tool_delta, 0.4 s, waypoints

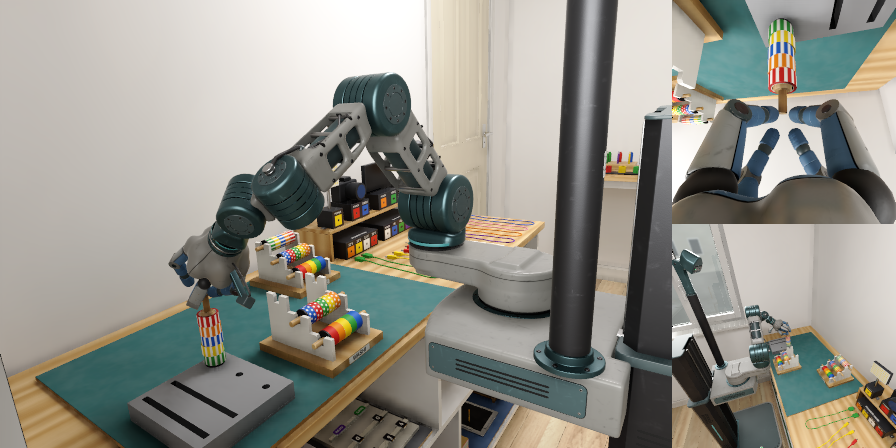R -269 310 793, -50 66 56, -83 -54 -10, 26, tips 0 -23 157, 22 0 157, 0 22 157, -22 0 158. Base. Camera 1294, -2 26 97, 100 7 0

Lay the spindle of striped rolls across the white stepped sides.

R506493508498499497499t500501499i500500500m500499500r500500500 B500500500
